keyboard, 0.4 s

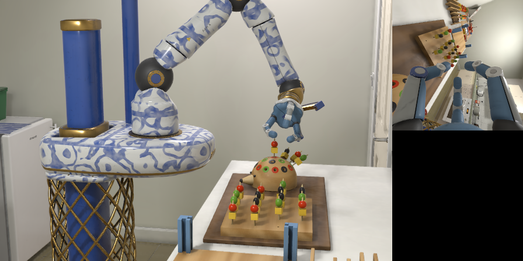R 228 324 1526, -23 32 -92, -73 -68 -6, 32, tips 0 -24 146, 21 12 147, -21 12 146. Base. Camera 503, 0 20 98, 100 1 0

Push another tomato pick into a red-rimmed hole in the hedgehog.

> a61 f16 s64 k2 e4 l15
